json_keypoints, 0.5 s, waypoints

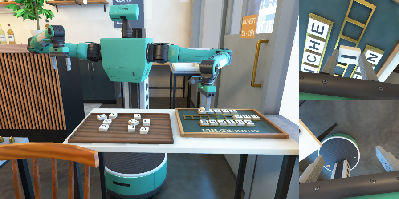R 387 -299 255, 0 0 -100, -18 -98 0, 110. L 383 552 76, 1 0 -100, -91 -41 -1, 43. Base. Camera 1423 530 429, -92 -25 -30, -26 97 -1
{"right": {"points": [386.9, -299.2, 374.9, 398.9, -235.1, 255.0, 375.0, -362.8, 254.7]}, "left": {"points": [381.7, 551.9, 196.2, 353.8, 539.4, 76.0, 411.3, 565.0, 76.5]}, "base": [0.0, 0.0, 0.000]}

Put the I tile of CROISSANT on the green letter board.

{"right": {"points": [386.9, -299.4, 374.7, 398.9, -235.1, 254.9, 374.9, -362.9, 254.5]}, "left": {"points": [363.8, 662.6, 184.8, 338.2, 656.2, 64.6, 390.5, 669.7, 64.9]}, "base": [-0.1, 0.1, 0.000]}
